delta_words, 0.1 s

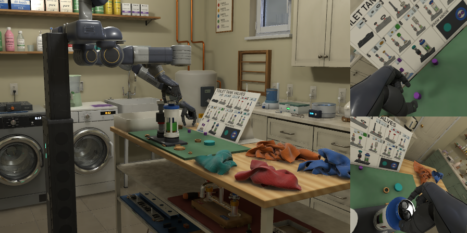R -19 215 1981, 0 100 0, 99 0 -16, 30, tips 14 16 124, 15 77 125, 7 44 63, -10 42 56, -22 41 51. L 81 383 2280, 0 100 0, -96 0 -30, 21, tips 15 -21 124, 15 -72 125, 6 -43 74, -10 -40 66, -22 -39 60. Base. Camera 451, 0 15 99, 100 0 0

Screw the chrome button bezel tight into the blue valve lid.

R up 1 away 1 tipaway 0 close 15t501506500i500495500m500500500r500499500l501499501 L right 0t500500500i500500500m500500500r500500500l500500500 B500500500
